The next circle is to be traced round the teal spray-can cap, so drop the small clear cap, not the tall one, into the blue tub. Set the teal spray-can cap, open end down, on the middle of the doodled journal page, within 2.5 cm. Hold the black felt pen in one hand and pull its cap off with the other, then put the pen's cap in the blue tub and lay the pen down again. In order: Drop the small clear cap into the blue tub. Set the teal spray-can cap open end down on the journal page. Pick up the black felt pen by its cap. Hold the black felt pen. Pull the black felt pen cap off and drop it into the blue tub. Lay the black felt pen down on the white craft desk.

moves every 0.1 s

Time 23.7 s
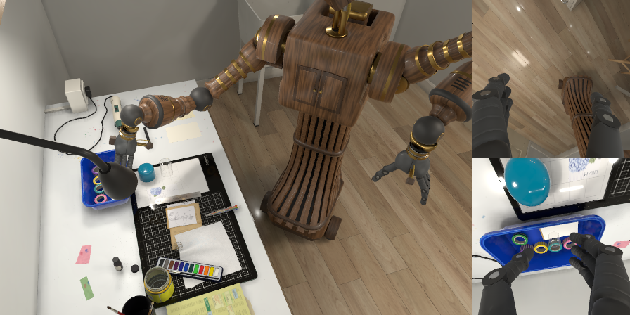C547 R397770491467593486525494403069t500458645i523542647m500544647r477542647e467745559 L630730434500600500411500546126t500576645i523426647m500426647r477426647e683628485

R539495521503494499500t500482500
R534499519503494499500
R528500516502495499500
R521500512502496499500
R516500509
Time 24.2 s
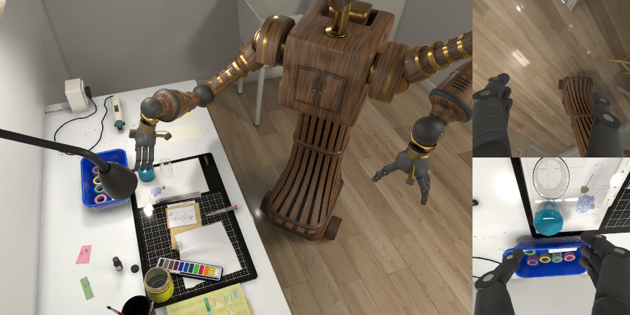C547 R412769499469594487534498406092t500444645i523555647m500555646r477554646e469751574 L630731434500600500411500546126t500576645i523426647m500426647r477426647e684628485

R509498506
R502499502
R498501500
hold
R499502501
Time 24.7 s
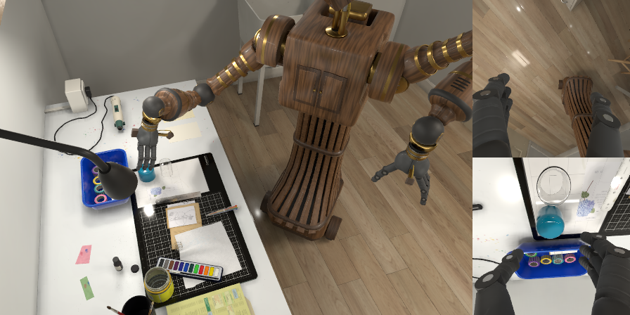C547 R414769500469594487534498406093t500444645i523555647m500555646r477554646e469752575 L630730434500600500411500546126t500576645i523426647m500426647r477426647e683628485

R501509501
R501520500
R500528499
R500530498500499500500
R500529500
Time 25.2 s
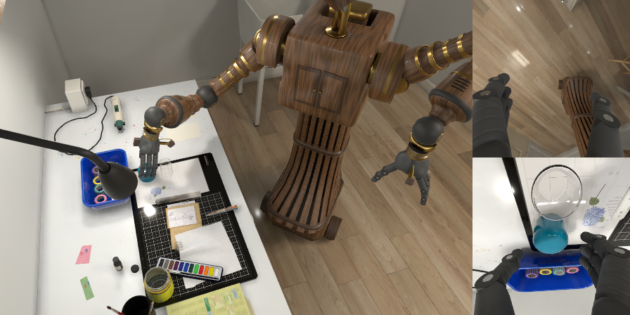C547 R413782500470595487534498406093t500444645i523555647m500555646r477554646e472755577 L630731434500600500411500546126t500576645i523426647m500426647r477426647e683628485

R501525501
R501519500
R501515499
R500508498
hold
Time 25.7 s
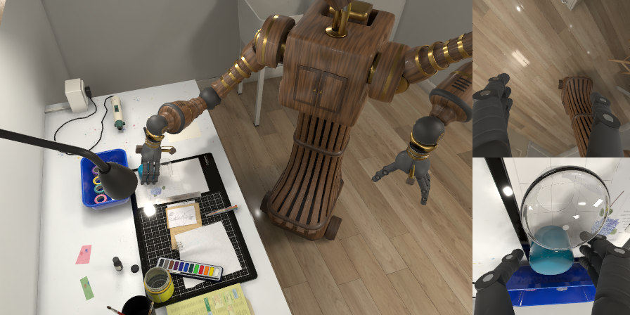C547 R414790500470594487535498406093t500444645i523555647m500555646r477554646e475758578 L630731434500600500411500546126t500576645i523426647m500426647r477426647e684628485

hold
hold
hold
R500500502
R500499503
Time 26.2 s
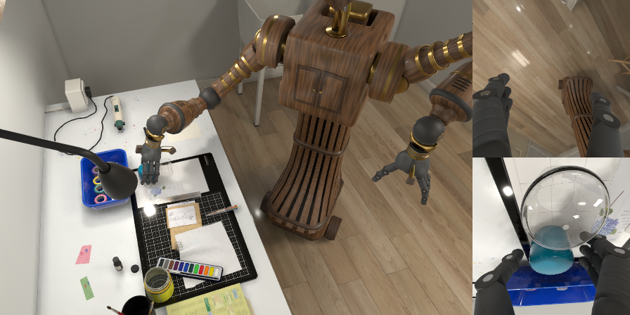C547 R414790500470594487535498406093t500444645i523555647m500555646r477554646e475758578 L630730434500600500411500546126t500576645i523426647m500426647r477426647e684628485

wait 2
R500500500
hold
Rt500507500i500495500m500495500r500495500
Rt500514500i500488500m500488500r500488500
Ri500488500m500488500r500488500
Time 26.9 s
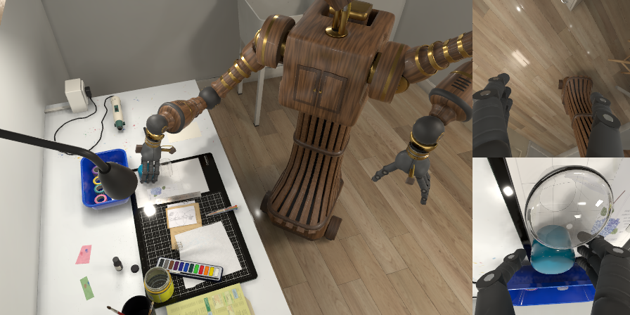C547 R413790501470594487535498406079t500451645i523548647m500548646r477548646e474758578 L630730435500600500411500546126t500576645i523426647m500426647r477426647e683628485

Rt500508500i500488500m500488500r500488500
Rt500504500i500488500m500488500r500488500
Rt500503500i500488500m500488500r500489500
Rt500505500i500495500m500495500r500495500 L501499501
Rt500503500i500495500m500499500r500495500
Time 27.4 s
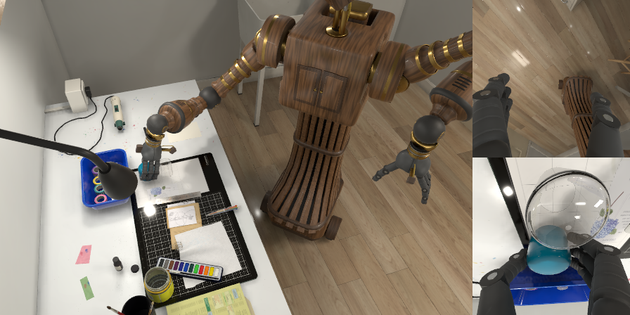C547 R414790501470594487535498406061t500457645i523534647m500536647r477534647e475758578 L631730435500600500411500546126t500576645i523426647m500426647r477426647e684628486

Ri500500499m500499500r500499500 L498500499
Rt500506499i500498499m500495499r500498499
R500497501t500510498i500497499m500493499r500497499
R501488500
R503479497t500511499i500493500m500491499r500495500
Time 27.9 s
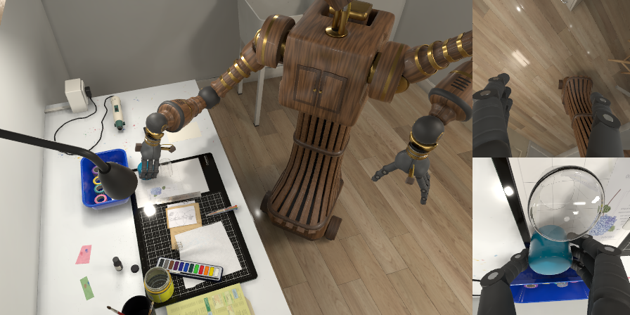C547 R414787500470594487535498406058t500460645i523533646m500536646r477531646e474758578 L630730435500600500411500546126t500576645i523426647m500426647r477426647e683628485

R508475489499501501500i500492500m500489499 L501500500
R513476481t500510499r500496500
R521486470498501502500t500510499i500492499r500497500
R526495461497501503500
R529500457497502503500
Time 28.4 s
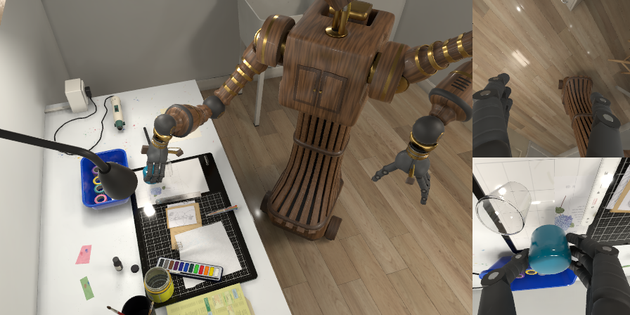C547 R422779488467593484533496406056t500461645i523531647m500534647r477526646e479760565 L630730435500600500411500546126t500576645i523426647m500426647r477426647e683628485

R530501457497502503500
R531501458498502502500
R532500459
R534499461500501499500
R535499463502502498500
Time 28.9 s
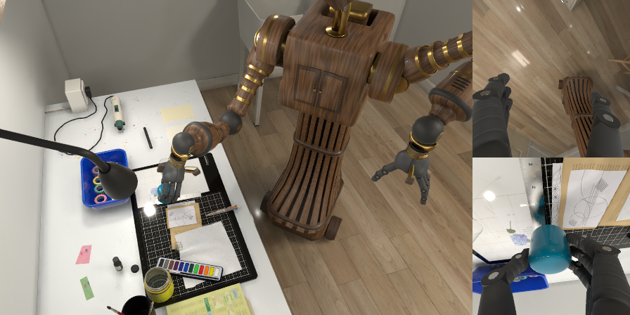C547 R441779463465592484529495405055t500461645i523531647m500534647r477526646e497763543 L630730435500600500411500546126t500576645i523426647m500426647r477426647e683628485

R535500465503502497500
R532504469504501496500
R522513479
R513521489501501499500
R505521496
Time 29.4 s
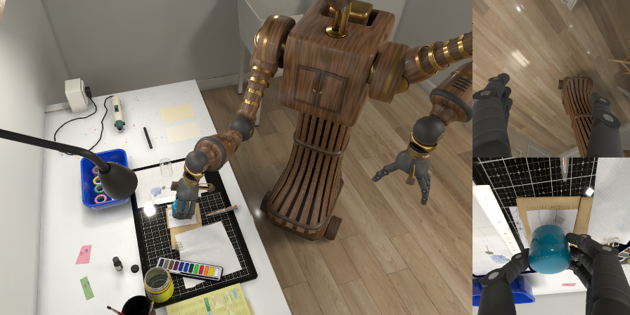C547 R454786451468594490527498404055t500461645i523531647m500534647r477526646e509759529 L630730434500600500411500546126t500576645i523426647m500426647r477426647e684628485

R501515499500500499500
R500507501
R500502502
hold
hold
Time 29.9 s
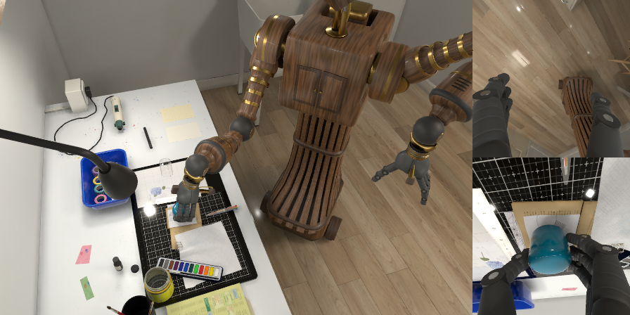C547 R454789451469594489527498404055t500461645i523531647m500534647r477526646e509760530 L630730434500600500411500546126t500576645i523426647m500426647r477426647e683628485

hold
R501499501i500495499
Rt500507500i500499500m500494500r500505501
R498500500t500498503i500515504m500506503r500520504
Rt500478504i500541500m500521503r500554497
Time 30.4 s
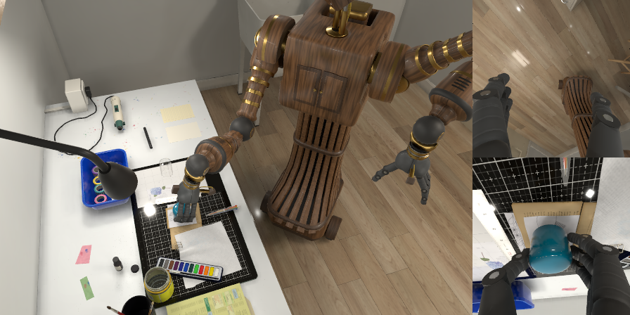C547 R454789451469594489527498404060t500460646i523538649m500537648r477536649e509760530 L630730434500600500411500546126t500576645i523426647m500426647r477426647e683628486

Rt500467501i500565485m500536500r500565488
Rt500469499i500556480m500530498r500550486
Rt500480497i500534482m500520497r500531483
Rt500490497i500513490m500510497r500514489
Rt500493497i500504496
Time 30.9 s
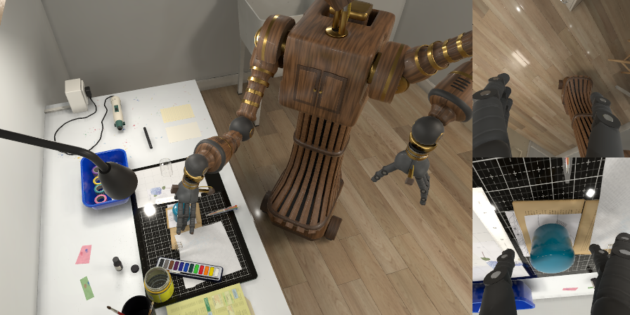C547 R453789452469594490527498404125t500428647i523600632m500571648r477598633e509759530 L630730434500600500411500546126t500576645i523426647m500426647r477426647e682628485

Rt500497498i500503497m500501499r500505496 Lt500499500i500501500m500501500r500501500
R501491499t500507499m500491500 L502500501t500491500i500509500m500509500r500509500
R502478498t500511500m500488500 Lt500488500i500512500m500512500r500512500
R499465503500501501500t500511500m500489500 Lt500489500i500511500m500511500r500511500
R494458510499503501500t500509499m500490499 Lt500491500i500511500m500511500r500511500
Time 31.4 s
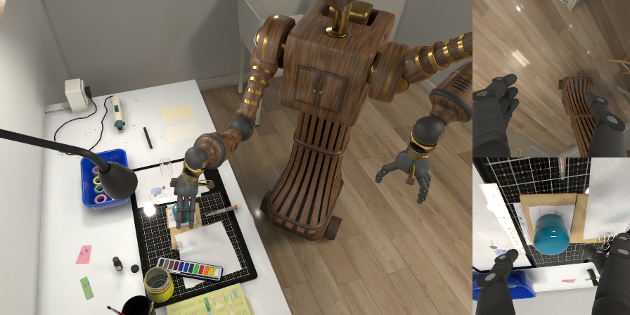C547 R453778452468594490526498404107t500436646i523599632m500561647r477603629e508758528 L630731434500600500411500546108t500564645i523438647m500438647r477438647e684628485

R486464521497507502500t500507499m500489499 Lt500493500i500511500m500511500r500511500
R477476534495512504500t500506500m500489500 Lt500494500i500511500m500511500r500511500
R471488543495515506500t500506500m500488500 Lt500494500i500511500m500511500r500511500
R470495545494516506500t500507500m500487495 Lt500493500i500511500m500511500r500511500
R470498545494516505500t500508500m500488492 Lt500492499i500511500m500511500r500511500
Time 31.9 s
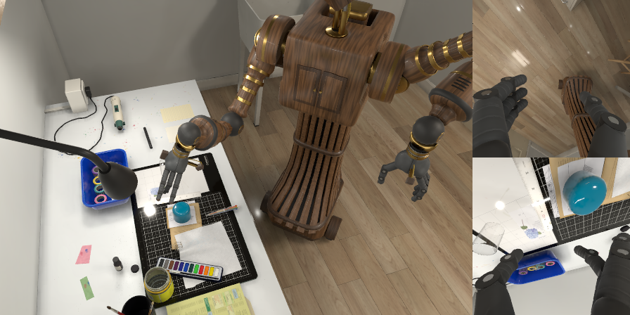C547 R439769472457590489503489401080t500445645i523599632m500543644r477603629e499762540 L630730435500600500411500546084t500556646i523454647m500454647r477454647e683628485

R470499546495516505500t500509500m500487485 Lt500491499i500511500m500511500r500511500
R471499546495517505500t500509499m500489488 Lt500490500i500512500m500512500r500512500
R472500546495517504500t500509496m500489492 Lt500490500i500512500m500512500r500512500
R473501547496517503500t500509493m500490497 Lt500490500i500512500m500512500r500512500
R474502548497517502500t500509490m500496499 Lt500490500i500511500m500511500r500511500
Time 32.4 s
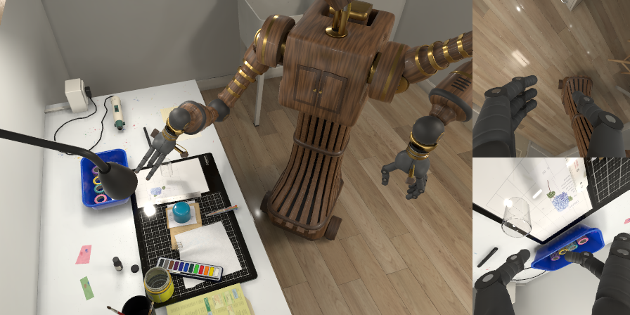C547 R424769498448586496473480406051t500458641i523599632m500526631r477603629e484764564 L630730435500600500411500546055t500543645i523471647m500471647r477471647e683628485

R476502548498517501500t500513486m500496499 Lt500489500i500506500m500506500r500506500
R477503549499517500500t500512489m500498500 Lt500488500i500505500m500505500r500505500
R479504550500517498500t500509493 Lt500488500
R480505550500518497500t500507498 Lt500494500
R482505550501518497500t500505500 Lt500490497i500506498m500506498r500506498
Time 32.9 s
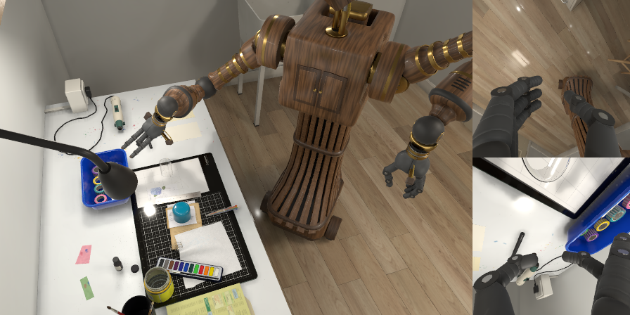C547 R412771525451587512443479420034t500472628i523599632m500523631r477603629e470753590 L630730435500600500411500546035t500530645i523477647m500477647r477477647e683628485

R483506550501518495500t500504501i500504496 Lt500495500i500500499m500500499r500500499
R483507551501518494500 Lt500491498i500503499m500503499r500503499
R484507551502518494500 Lt500484495i500506498m500506498r500506498
R485507550502518494500 Lt500498499i500500501m500500501r500500501
R485506548501517495500 Lt500503501i500497501m500497501r500497501
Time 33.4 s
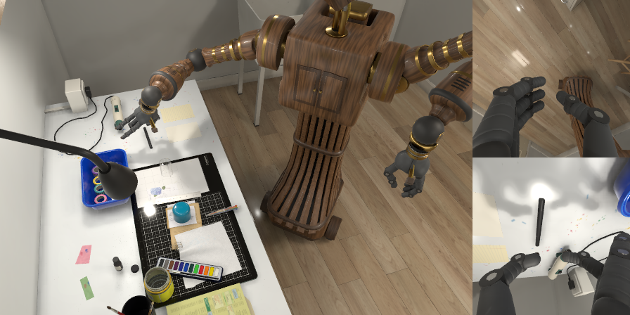C547 R403775553467590529418488443030t500475629i523599632m500523631r477603629e460732611 L630730435500600500411500546019t500518642i523482646m500482646r477482646e683628485

R486505542501515495500
R489505536501513496500 Lt500505502
R492504528501510497500
R494502522500507498500 L501499501
R497501513500504498500
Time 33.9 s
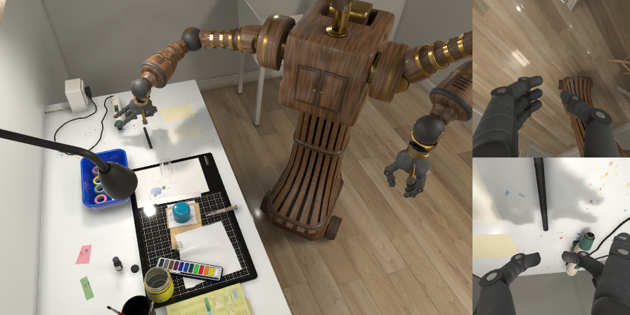C547 R399777569478591535409494460030t500475629i523599632m500523631r477603629e456712620 L631730435500600500411500546029t500524645i523478646m500478646r477478646e684628486

R498500505500502499500
hold
hold
R501499501
hold
